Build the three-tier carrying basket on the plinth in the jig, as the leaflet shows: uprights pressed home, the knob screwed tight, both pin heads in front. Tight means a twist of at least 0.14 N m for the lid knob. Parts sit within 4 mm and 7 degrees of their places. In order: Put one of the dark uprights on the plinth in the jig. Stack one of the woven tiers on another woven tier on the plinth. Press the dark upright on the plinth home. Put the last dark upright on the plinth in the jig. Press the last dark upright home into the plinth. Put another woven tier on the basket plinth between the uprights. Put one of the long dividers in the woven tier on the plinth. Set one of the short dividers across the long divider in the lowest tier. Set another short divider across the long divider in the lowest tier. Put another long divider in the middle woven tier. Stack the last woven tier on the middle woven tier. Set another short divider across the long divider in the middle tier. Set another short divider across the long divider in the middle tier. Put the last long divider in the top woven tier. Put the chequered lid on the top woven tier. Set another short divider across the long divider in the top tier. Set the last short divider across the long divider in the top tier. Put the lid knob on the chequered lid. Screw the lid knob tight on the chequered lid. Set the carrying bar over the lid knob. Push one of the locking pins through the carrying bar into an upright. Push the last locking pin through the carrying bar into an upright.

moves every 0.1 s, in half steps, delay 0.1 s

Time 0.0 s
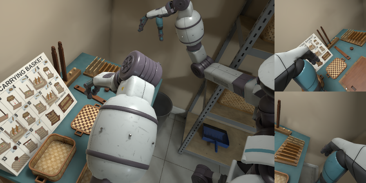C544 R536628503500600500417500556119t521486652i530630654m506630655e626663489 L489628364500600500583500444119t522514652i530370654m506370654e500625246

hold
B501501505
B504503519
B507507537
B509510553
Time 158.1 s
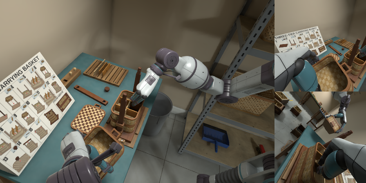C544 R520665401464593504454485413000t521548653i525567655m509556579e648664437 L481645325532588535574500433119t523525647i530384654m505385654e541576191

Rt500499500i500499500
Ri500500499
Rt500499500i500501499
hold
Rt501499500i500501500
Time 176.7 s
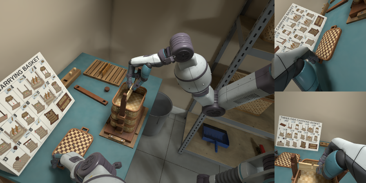C544 R513636397480594471414497552000t521549653i525568655m509556579e624669416 L459692318473594478566502425119t521517650i530367652m505366653e519575221

L491502470
Li500502501
L499502496i500502501
hold
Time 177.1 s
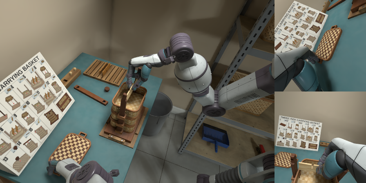C544 R513636397480594471414497552000t521549653i525568655m509556579e625669416 L457692313473594478566502425119t521517650i530367652m505366653e521574217

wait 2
L499502506i500501500
L497498518500496498500
L495494532502494498500i501500500e496518512
L494490548504494501500e496530514
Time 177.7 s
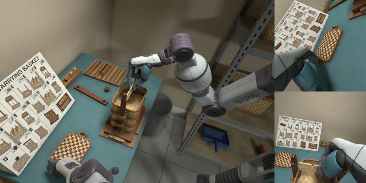C544 R513636397480594471414497552000t521549653i525568655m509556579e625669416 L457692315474594478567502426119t521517650i529369652m505366653e521574218

L497486556508494501500i501498500e497536516
L496480564510490500500e499540518
L495476566510488500500e501548520
L499478569512486498500e502556523
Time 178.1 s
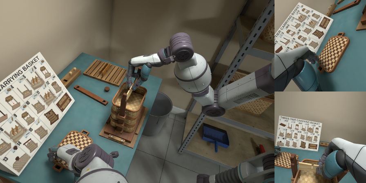C544 R513636397480594471414497552000t521549653i525568655m509556579e624669416 L456688327475595482572506431119t521517650i530367652m505366653e520581221

L497476566513484496500e505562521
L496472562513484496500e509562522
L499476555513482496500e511564522
L497474544515480494500e515564519
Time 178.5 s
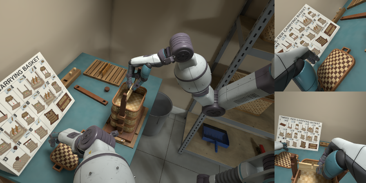C544 R513636397480594471414498552000t521549653i525568655m509556579e624669416 L455683341480597489580509440119t521517650i530367652m505366653e521594227

L498478536513480492500e518564517
L496480526511480492500e520560515
L497484518511482492500e520556513
L498488510509484491500e518550511
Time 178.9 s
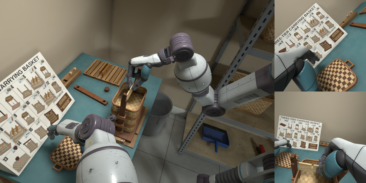C544 R513636397480594471414497552000t521549653i525568655m509556579e624669416 L455678349488599496588509454119t521517650i530367652m505366653e524607231

L499492504508486491500e519544509
L498494502507488493500e515536508
L498496500505490495500e511524506
L500500498503494496500
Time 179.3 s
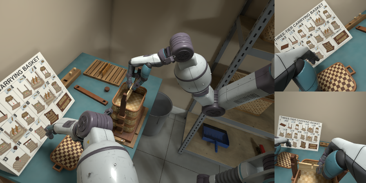C544 R513636397480594471414497552000t521549653i525568655m509556579e624669416 L455676350494600501592506462119t521517650i530367652m505366653e528616233

hold
hold
hold
hold
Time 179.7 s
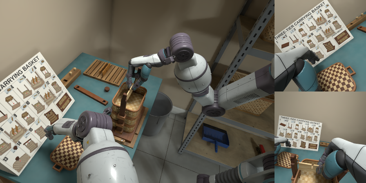C544 R513636397480594471414498552000t521549653i525568655m509556579e624669416 L455676349495600502594505465119t521517650i530367652m505366653e528617233

L500490500
L500478500
L500462502
L499454506
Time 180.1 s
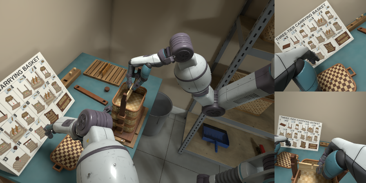C544 R513636397480594471414497552000t521549653i525568655m509556579e624669416 L455673350495600502594505465119t521517650i530367652m505366653e528617233

L497462518
Rt503508498 L497482530
L498510528500498498500
L497532516
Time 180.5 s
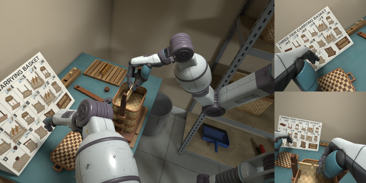C544 R513636397480594471414498552000t522549653i525568655m509556579e624669416 L455667354495600502594505465119t521517650i530367652m505366653e526615235

L502550490
L505554470
L503552468
L501546480
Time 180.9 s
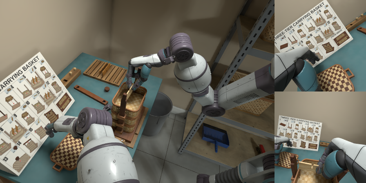C544 R513636397480594471414498552000t522549653i525568655m509556579e624669416 L455677351496600502594504466119t521517650i530367652m505366653e528619236

L501536492
L500522500
L500510500
hold
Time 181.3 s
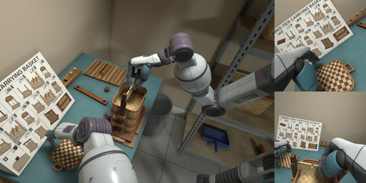C544 R513636397480594471414497552000t522549653i525568655m509556579e624669416 L455683350496600502594505466119t521517650i530367652m505366653e531622234

hold
L500500500
L500502502
L501500508498504500500
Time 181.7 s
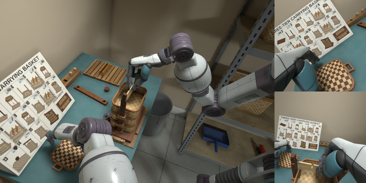C544 R513636397480594471414497552000t522549653i525568655m509556579e624669416 L455683349496600502594505466119t521517650i530367652m505366653e531622234

L502502512498508500500e493492507
L504510515500508502500e495496507
L504524513500508502500
L503538509
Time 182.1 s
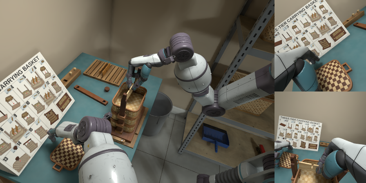C544 R513636397480594471414497552000t522549653i525568655m509556579e624669416 L455684352495600501592505462119t521517650i530367652m505366653e530621235

L499540504
L500534500
L500522500
L500510500
